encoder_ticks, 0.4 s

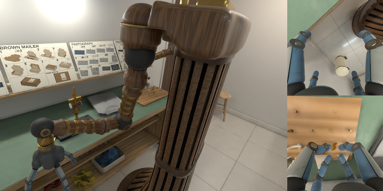R joints 77 84 -118 100 81 -61 -9, 566 -514 106, 1 6 -100, 81 58 4, 38, tips 0 -29 179, 29 0 179, 0 29 179, -29 0 179. L joints -46 21 114 123 -21 -113 12, 305 548 68, 0 0 -100, 0 -100 0, 195, tips 0 110 179, 110 0 179, 0 -110 179, -110 0 179. Torso joints 471. Base. Camera -283 774 791, 47 -76 -45, -82 -56 10
2919,3005,700,3185,2972,1353,1943,38,0,-29,179,29,0,179,0,29,179,-29,0,179,1528,2284,3345,3450,1814,762,2184,195,0,110,179,110,0,179,0,-110,179,-110,0,179,471,0,0,2048

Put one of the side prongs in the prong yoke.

2921,3003,700,3187,2971,1354,1944,37,0,-28,179,28,0,179,0,28,179,-28,0,179,1528,2284,3345,3450,1814,762,2184,195,0,110,179,110,0,179,0,-110,179,-110,0,179,471,0,0,2048
